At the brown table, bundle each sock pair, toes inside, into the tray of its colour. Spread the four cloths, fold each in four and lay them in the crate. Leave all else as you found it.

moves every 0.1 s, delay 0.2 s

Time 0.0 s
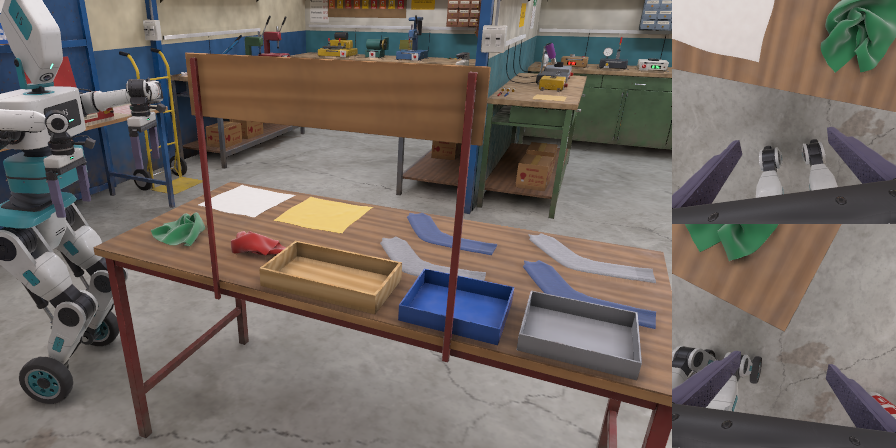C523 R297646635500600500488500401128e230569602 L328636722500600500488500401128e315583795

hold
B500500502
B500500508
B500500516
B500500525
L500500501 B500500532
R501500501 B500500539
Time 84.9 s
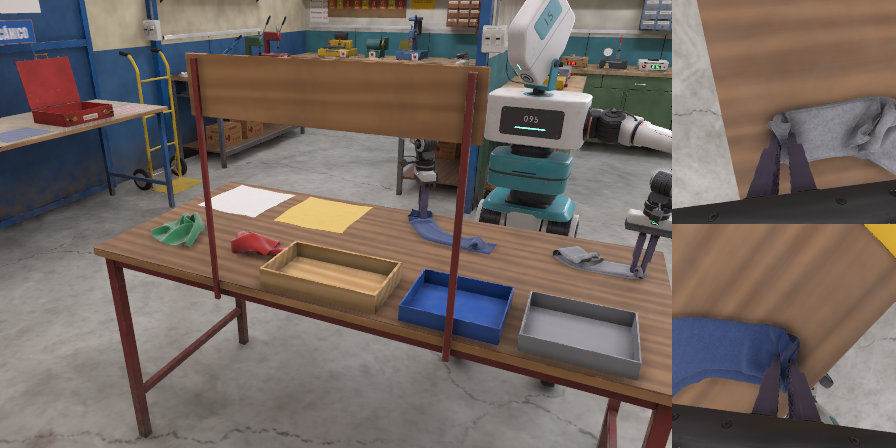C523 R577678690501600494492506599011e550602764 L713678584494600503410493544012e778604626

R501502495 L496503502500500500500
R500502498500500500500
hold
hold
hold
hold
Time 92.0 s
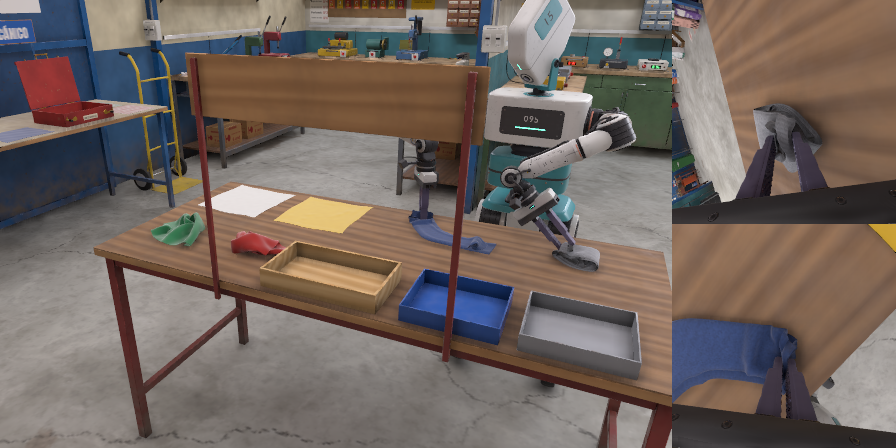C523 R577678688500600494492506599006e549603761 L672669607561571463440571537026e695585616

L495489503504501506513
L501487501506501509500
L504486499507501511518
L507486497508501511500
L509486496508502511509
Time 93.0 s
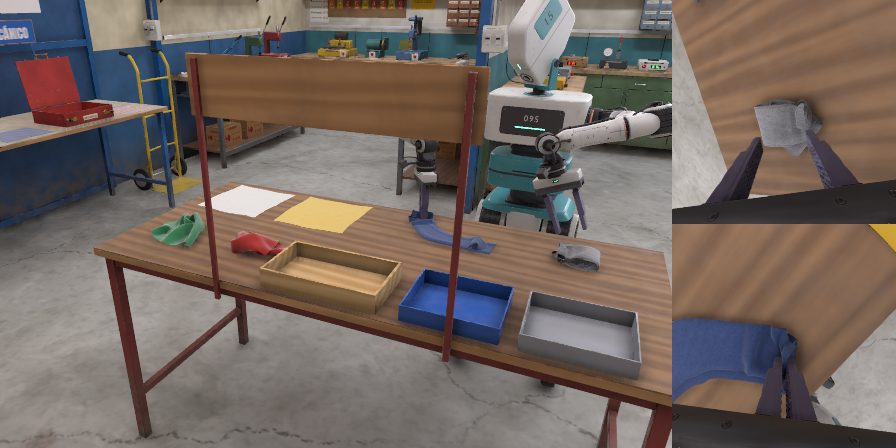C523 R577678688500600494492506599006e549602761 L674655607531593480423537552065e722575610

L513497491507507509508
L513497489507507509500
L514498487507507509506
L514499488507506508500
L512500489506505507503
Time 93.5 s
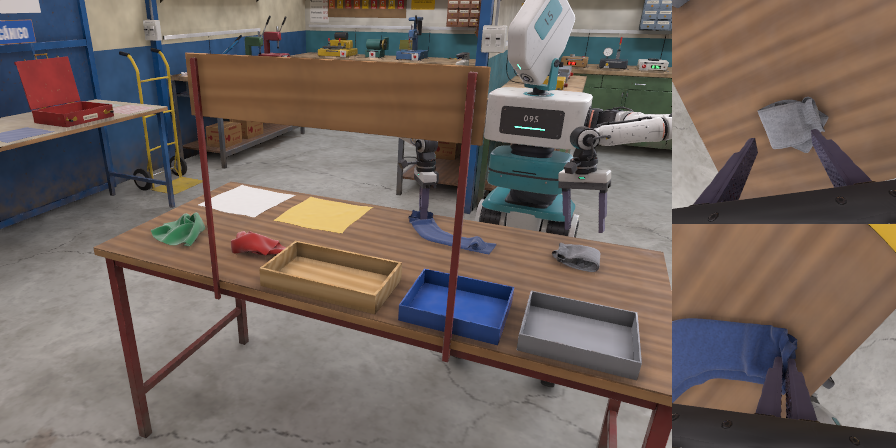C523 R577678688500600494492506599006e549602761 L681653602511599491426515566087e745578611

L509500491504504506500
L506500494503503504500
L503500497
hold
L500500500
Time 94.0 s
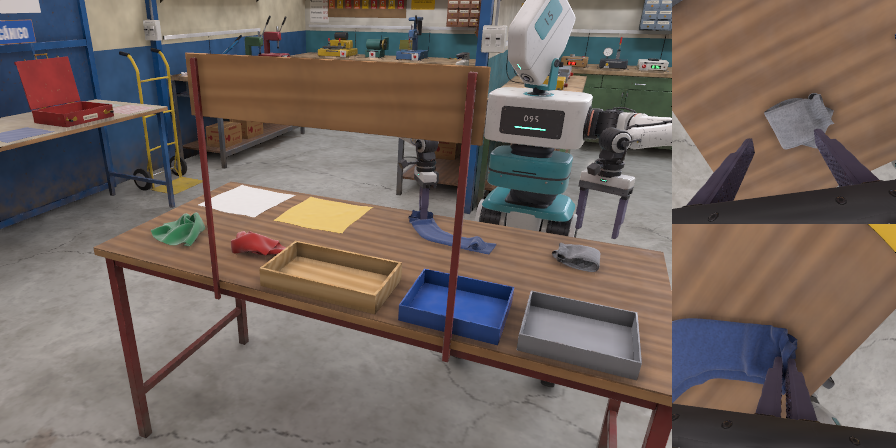C523 R577678688500600494492506599006e549602761 L686653597500600500431500572090e759582615

hold
R500500500
R500498499501500500500
R501496498502500500500
R501492497503500500500
R500487496503499501500
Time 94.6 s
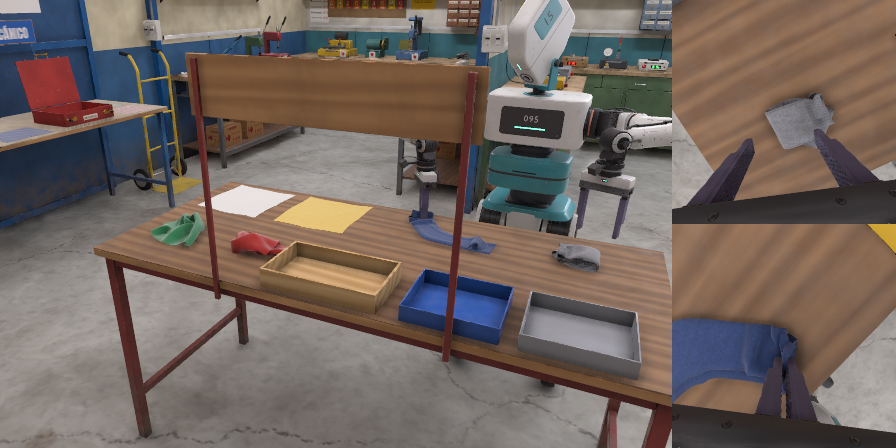C523 R578678688501600495492505600006e549603761 L686653597500600500431500572090e759582615

R501485494504499501500
R502485492505499501500
R502485490507499501500
R502486490508499501500
R502487488509499501500
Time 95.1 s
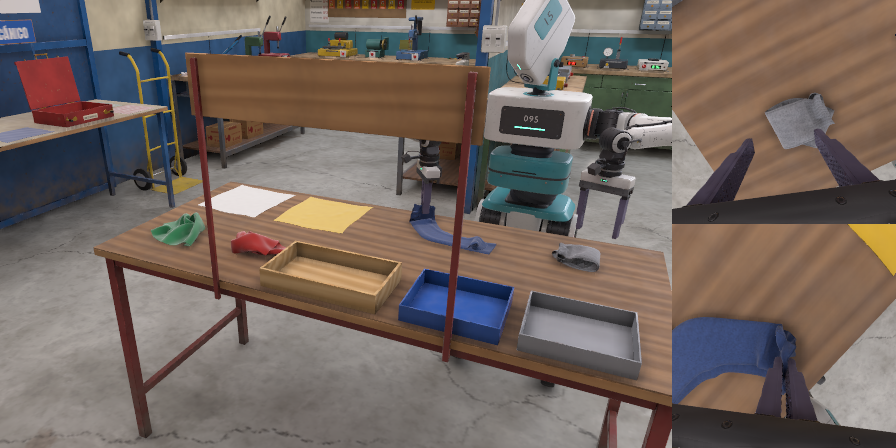C523 R578671685499600503490497599006e548602753 L686653597500600499431501572090e759582615

R502488487509499502500
R502491486509498502500
R503493485510498502500e506491463
R503495484510498502500e508487463
R502495484511498502500e511486462
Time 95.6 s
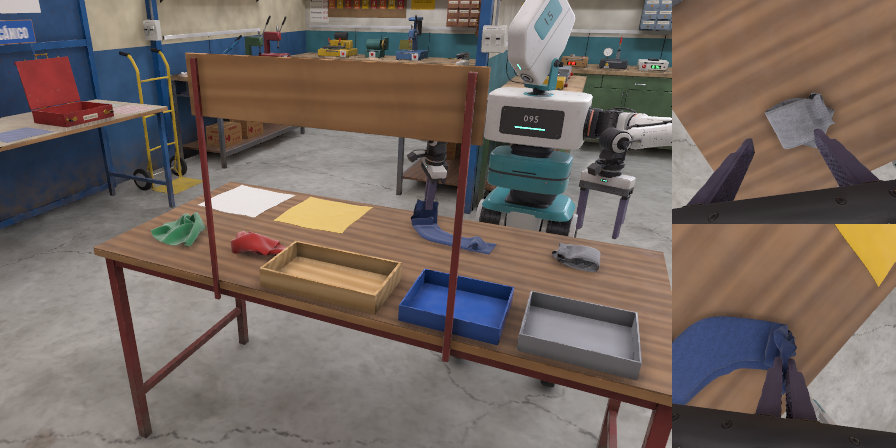C523 R579664678497598520488479597006e549602734 L686653597500600499431501572090e759582615

R502497485511498502500e513486463
R503498484510498502500e516488463
R503499484510498502500e519489464 Le500498500
R503501484510498502500e521489465
R503504484510498502500e524492465
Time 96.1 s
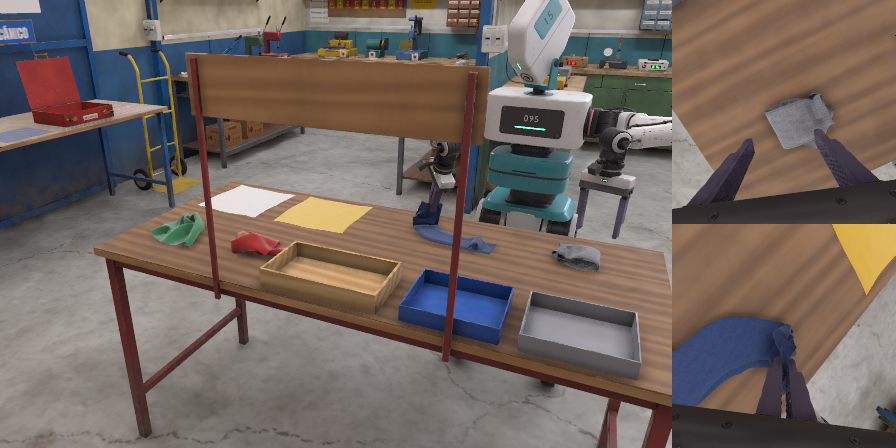C523 R581662669493591540485459590006e555594712 L686653597500600499431501572090e759582615

R502506485510498502500e526495466
R502507486510498502500e528501467
R502508486509498502500e529503470
R503510487508498502500e530505472
R502511488508498502500e532507474
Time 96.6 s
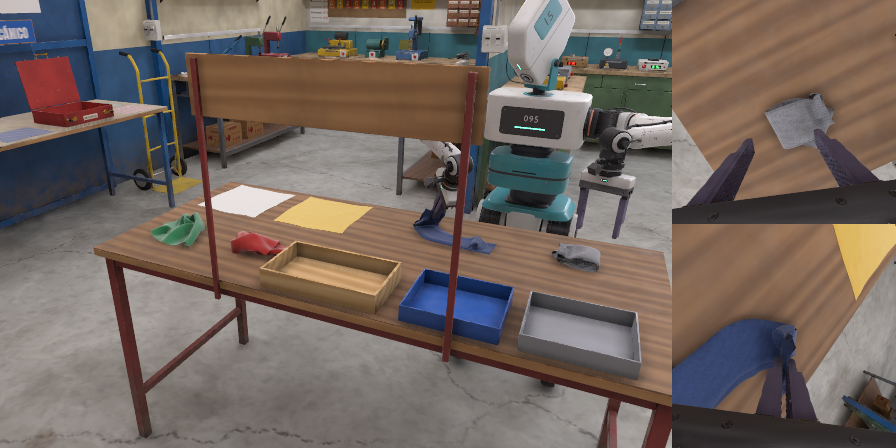C523 R582665660488581558484441579006e569591693 L686653597500600499431501572090e759582615

R502513488507499502500e533511477
R502513488505499501500e531517479
R502512489503499501500
R501511491
R501509493
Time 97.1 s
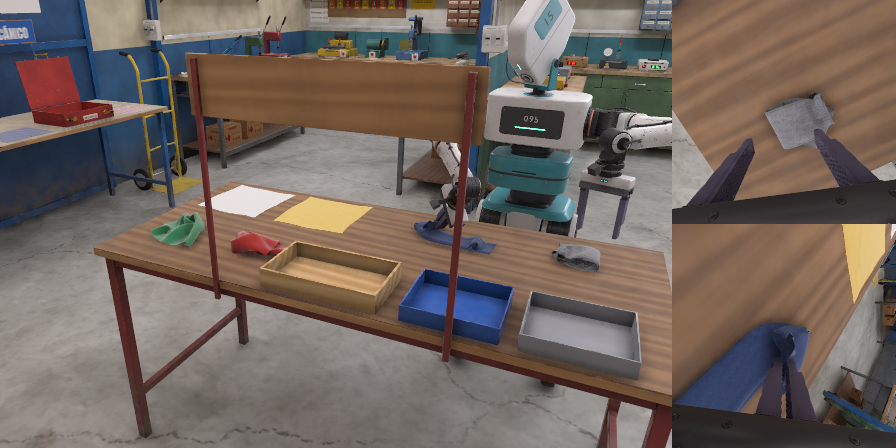C523 R583671653486572568484430570006e587597679 L686653597500600499431501572090e759582615

R501506495
R500503497
hold
hold
R500500500
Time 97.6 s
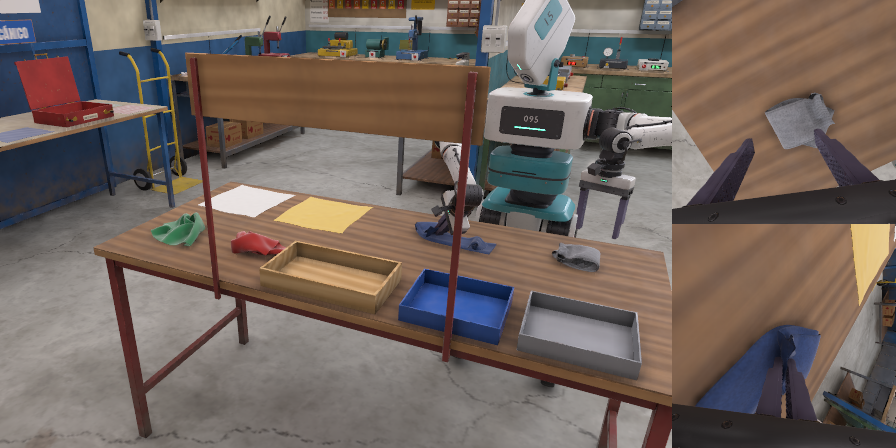C523 R584675651485572568484430570006e593603676 L686653597500600499431501572090e759582615

R500500500500500500515
R500499501
R499498502500500500517
R499497503
R500497503500500500507
R500498502
R499498501
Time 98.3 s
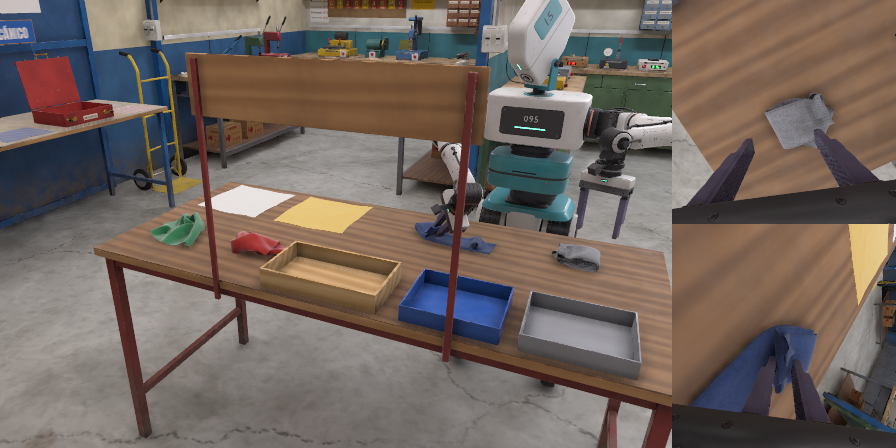C523 R583674652484572568484430570026e592601677 L686653597500600500431500572090e759582615

R500497497498500499500
R501496491495500498500
R502494485492500498500
R503493480490500498503
R506493480489498497500
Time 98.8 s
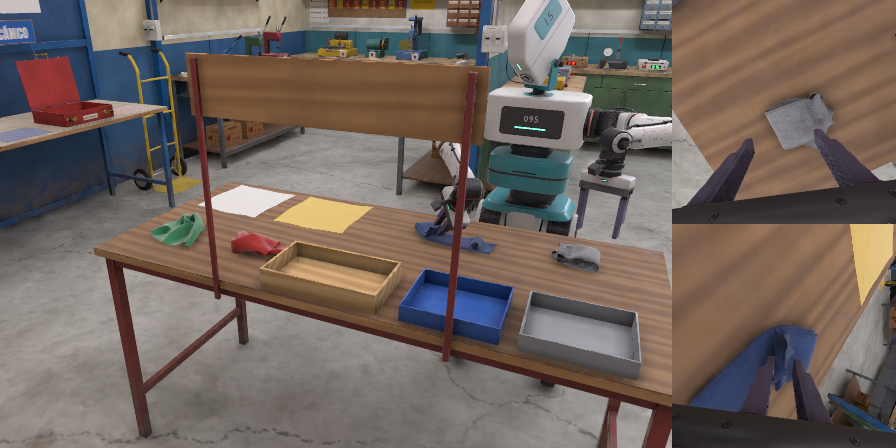C523 R583672649486576564483435574026e590599678 L686653597500600500431500572090e759582615

R510493484489496495507
R512492488490492494500
R513493491492489494505e490482507
R513493492493488494500e492484506
R513493492493488494505
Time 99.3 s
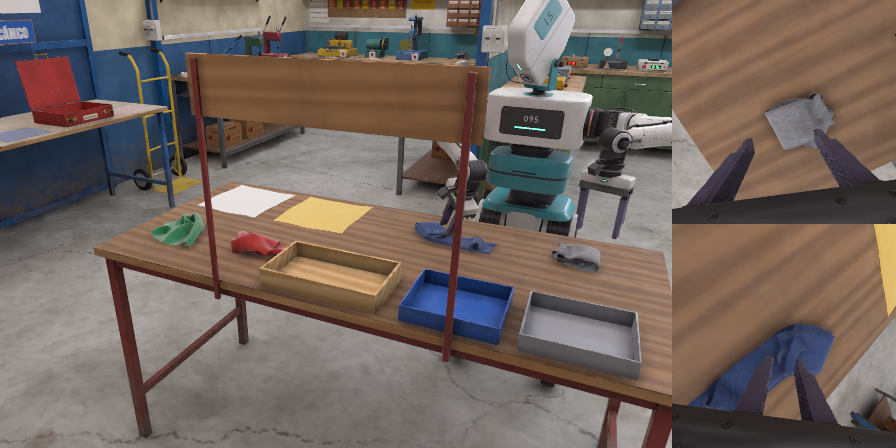C523 R588668640487588546471452583038e585592680 L686653597500600500431500572090e759582615

R513494492493488494500
R514495492493487494505
R514496492494487494500
R514497491494488494505
R515499491493488494500
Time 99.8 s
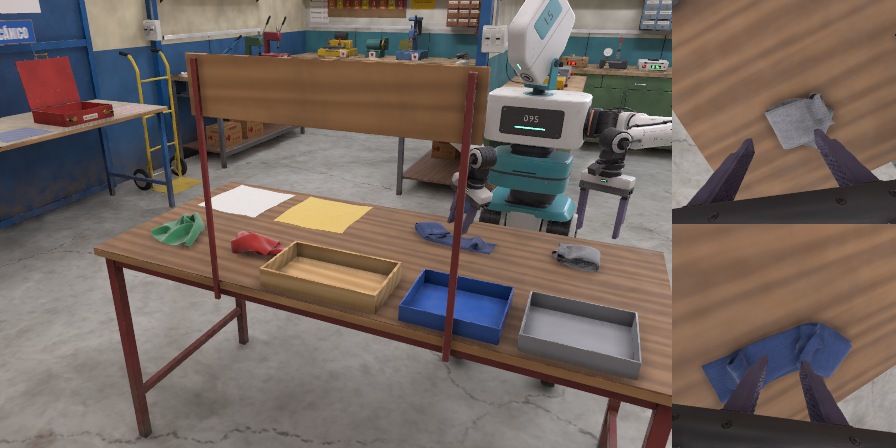C523 R596665636488594531446467578048e580585684 L686653597500600500431500572090e759582615

R516500492493488494505
R516500493493488494500
R517500493493487495506
R517501493492487495500
R518501493493488495504e495498505
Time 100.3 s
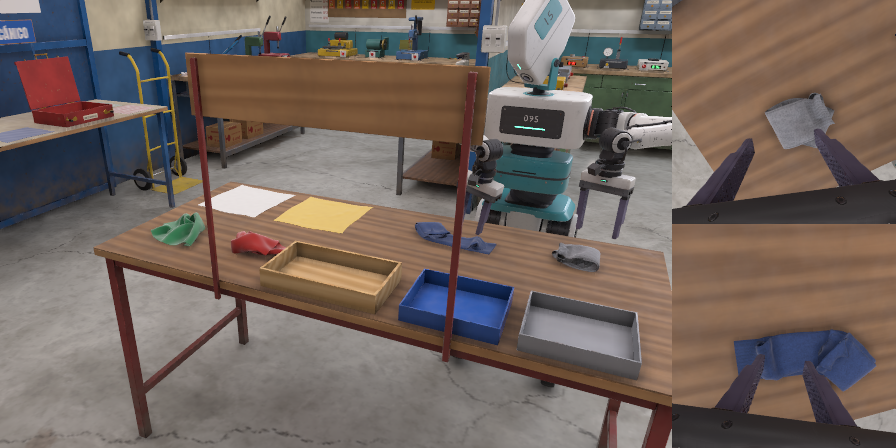C523 R604664631493599516426484566064e577584687 L686653597500600500431500572090e759582615

R517500494494489495500e497498503
R515500495494490496500
R511500497495493497500
R508500498497495497500
hold
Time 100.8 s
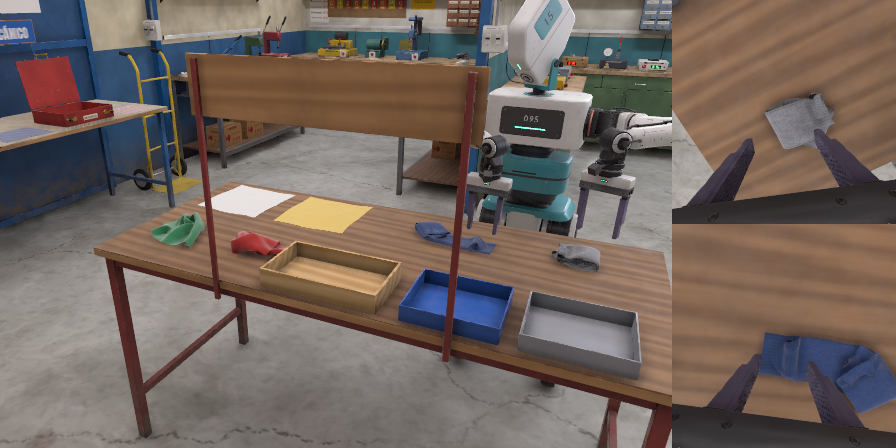C523 R613664628498600502413498550068e574583689 L686653597500600500431500572090e759582615

R501500499500500500503
hold
R500500500500500500500
hold
hold
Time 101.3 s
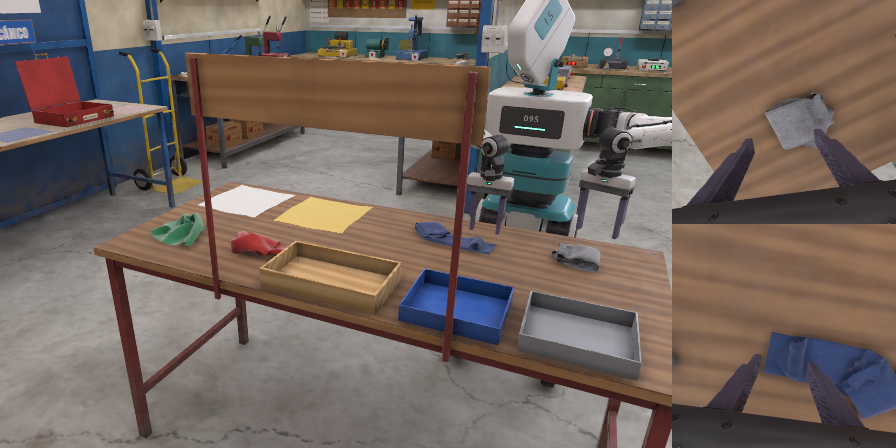C523 R615664627500600500412500547068e574584689 L686653597500600500431500572090e759582615

hold
hold
R502503500501501501497
R503506501501502502500
R505509501502503504500
R505512501503504505500
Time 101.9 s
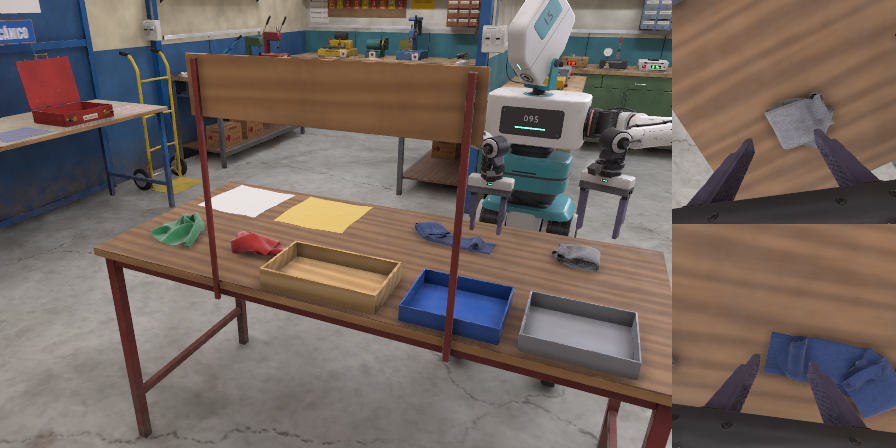C523 R615665627499600501412499548071e574584689 L686653597500600499431501572090e759582615

R503515501503504505492
R501517501502504504500
R501517501501502502500
R501515500
R500511499
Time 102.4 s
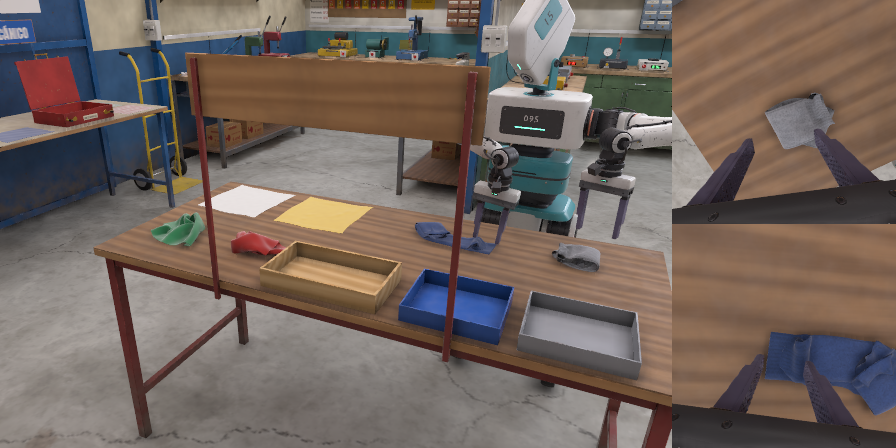C523 R617673628492599506416490554060e580587684 L686653597500600499431501572090e759582615

R500508500
hold
R500501500
hold
hold
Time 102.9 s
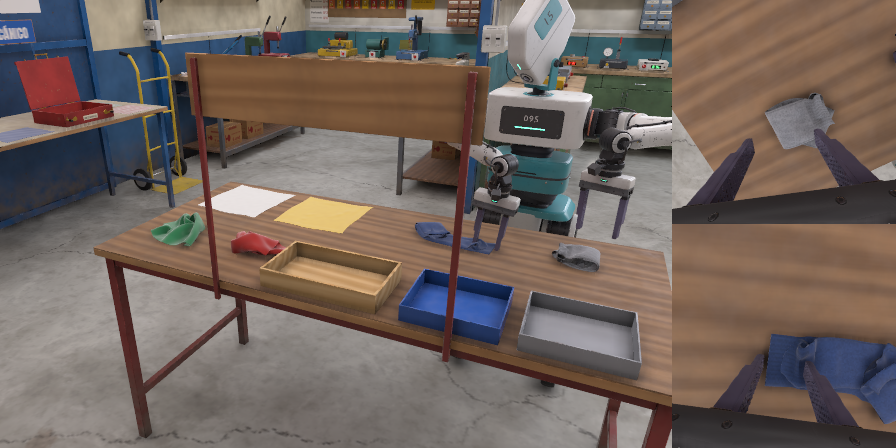C523 R617677628492599506416490553060e581590683 L686653597500600500431501572090e759582615

hold
R500502500
R500503500
R499503500
R499503500
hold
R499502501500500500492
R498502502
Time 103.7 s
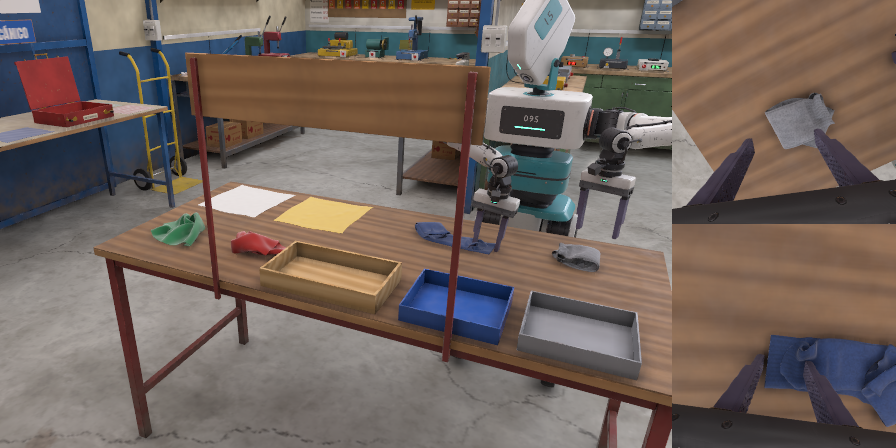C523 R617678628492599506416490553060e581591683 L686653597500600499431501572090e759582615

R496502503501500500484
R495501503
R495501503500500501476
R496501503
R496501503501500500468
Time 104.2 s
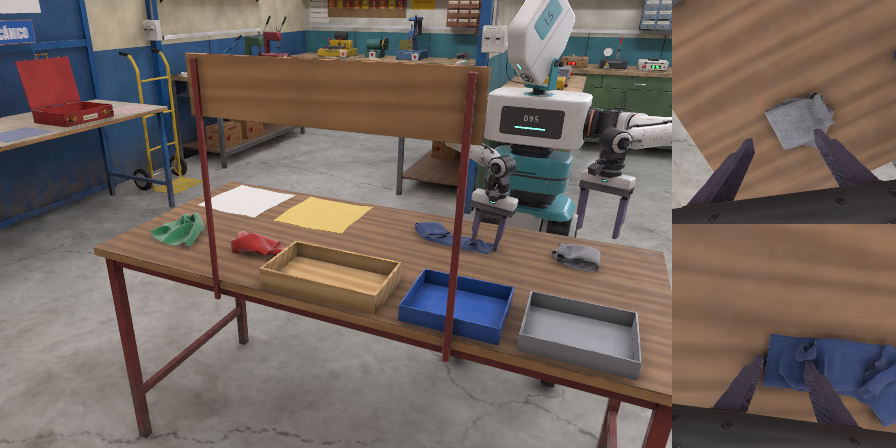C523 R616678628492600506416490553060e580591684 L686653597500600500431500572090e759582615

R496500502501500500500
R497501502500500500492
R497501502
R497501502500500500492
R496501503
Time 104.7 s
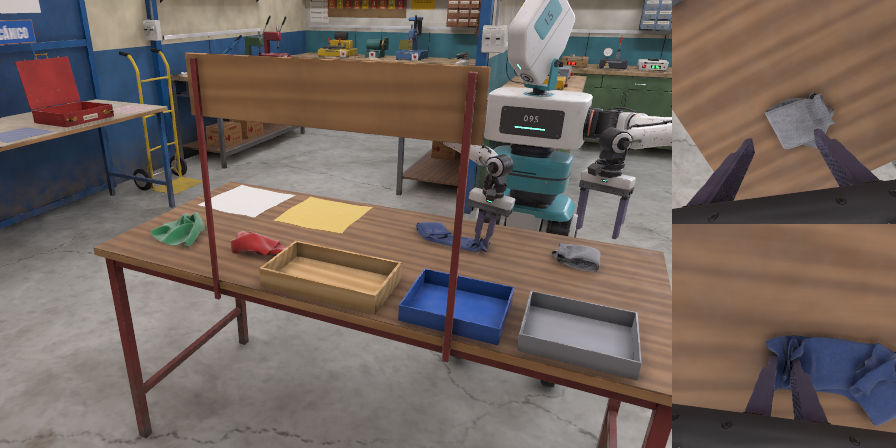C523 R614678630491599506416490553020e578590685 L686653597500600500431500572090e759582615

R496501503500500500488
R496501502
R497502502
hold
hold
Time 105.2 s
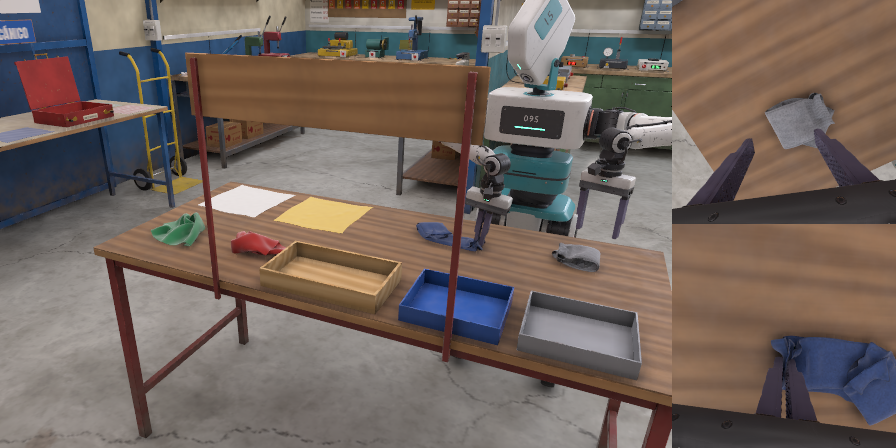C523 R612678631491599506416490553006e576590686 L686653597500600499431500572090e759582615

hold
R500503501
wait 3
R499498501500500499500
R498495501
R498492502499500498500
R497488502498500497500
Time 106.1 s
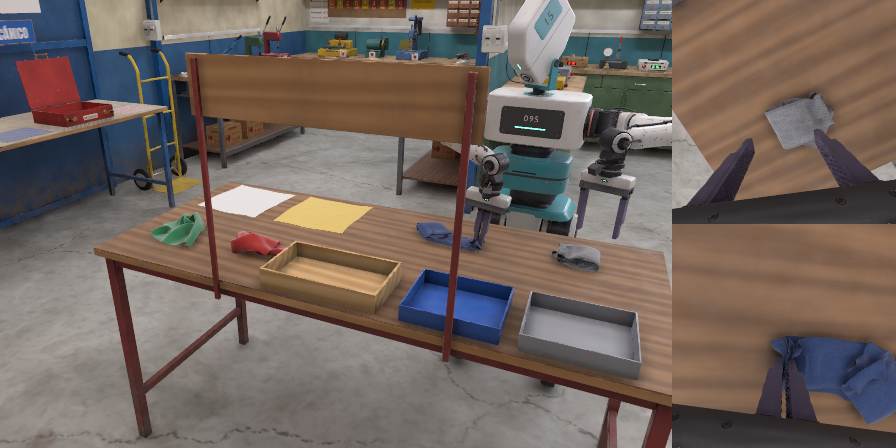C523 R611677631492600505416490553006e576590687 L686653597500600500431500572090e759582615

R495484502498500496500
R493483503498499496500
R493484504498499496500
R492484504498499495500
R491485505498499494500
